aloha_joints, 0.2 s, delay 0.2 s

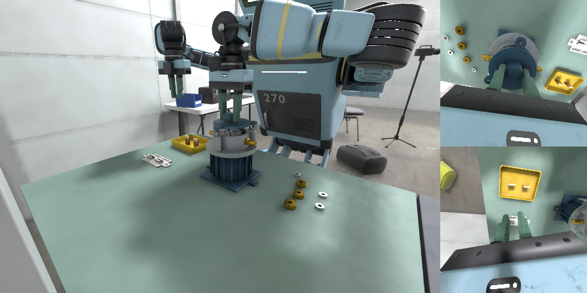R joints 146 62 -100 118 -72 97 38, 429 -297 221, -1 0 -100, -30 95 0, 18. L joints 127 12 -85 91 98 -97 80, 483 -1 189, 1 0 -100, 0 -100 0, 35. Torso joints 378. Base. Camera 915 335 311, -71 -61 -36, -65 76 -1
[2.224, 0.213, -1.487, 1.588, 1.706, -1.685, 1.394, 0.32, 2.551, 1.081, -1.749, 2.053, -1.261, 1.686, 0.665, 0.16, 0.378, 0.000, 0.000, 0.000]

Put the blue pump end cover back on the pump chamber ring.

[2.209, 0.214, -1.495, 1.595, 1.692, -1.673, 1.396, 0.18, 2.551, 1.081, -1.749, 2.054, -1.261, 1.686, 0.665, 0.16, 0.378, 0.000, 0.000, 0.000]
